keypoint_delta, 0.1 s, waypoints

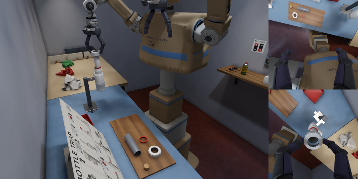R -231 240 962, 0 100 0, -94 0 35, 49, tips 0 -33 146, 0 33 146. L 101 120 793, 0 100 0, -64 0 77, 126, tips 0 75 146, 0 -74 147. Base. Camera 592, -1 46 89, 100 3 0

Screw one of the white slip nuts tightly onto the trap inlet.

R499511501486500504514501493t500521494i500470491 L500500499 B500500500
